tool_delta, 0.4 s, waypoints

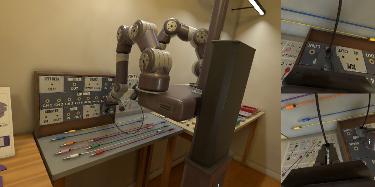R -16 247 1028, -43 77 48, -75 0 -66, 12. L -183 331 968, -42 77 48, -75 0 -66, 22. Base. Camera 456, 3 21 98, 99 -12 0

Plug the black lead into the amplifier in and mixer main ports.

R500518499500500500488 L501528443500500500500 B500500500
